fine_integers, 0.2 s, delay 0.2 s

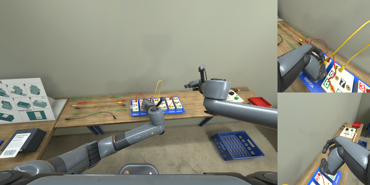R 542 -304 234, 59 40 -70, 42 -89 -16, 7, tips 17 29 108, 25 63 109, 6 44 75, -13 40 66. L 530 -94 62, 55 -45 -70, -53 -84 12, 0, tips 15 -36 109, 25 -56 110, 6 -45 62, -14 -43 55. Base. Head 0 48. Camera 129 0 624, 67 0 -74, 0 -100 0
54224,-30439,23395,-25965,-4946,-10142,723,1738,2946,10752,2538,6256,10865,560,4383,7504,-1308,3990,6635,53039,-9395,6236,25433,-6679,10082,0,1524,-3614,10860,2471,-5600,11032,560,-4532,6174,-1364,-4346,5510,0,0,0,-15,8361

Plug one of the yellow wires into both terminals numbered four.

54242,-30434,23369,-25965,-4944,-10137,729,1746,2940,10788,2547,6249,10869,560,4398,7456,-1335,3989,6620,53050,-9317,5988,25452,-6679,10058,44,2034,-5812,9460,2271,-3599,9432,560,-4561,6283,-1364,-4346,5610,2,0,0,-17,8363
